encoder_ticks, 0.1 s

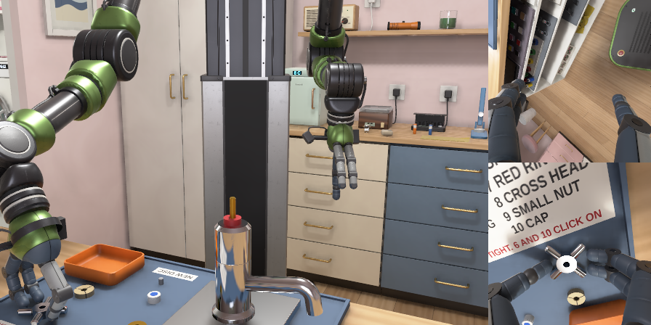R joints 11 31 42 42 -60 100, 656 -271 10, 0 1 -100, -62 -78 0, 45, tips 0 -32 129, 12 30 130, -12 31 131. L joints 0 -39 129 0 -104 0, 253 219 85, 44 0 -90, -90 0 -44, 126, tips 0 75 145, 12 -74 147, -12 -74 147. Torso joints 779. Base. Camera 1268 41 375, -97 -3 -22, -3 100 0
2177,2398,2531,2523,1366,3185,45,0,-32,129,12,30,130,-12,31,131,2044,1608,3510,2050,868,2052,126,0,75,145,12,-74,147,-12,-74,147,779,0,0,2048

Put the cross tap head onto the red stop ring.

2177,2398,2532,2523,1366,3185,35,0,-27,129,12,25,130,-12,26,131,2044,1608,3510,2050,868,2052,126,0,75,145,12,-74,147,-12,-74,147,779,0,0,2048
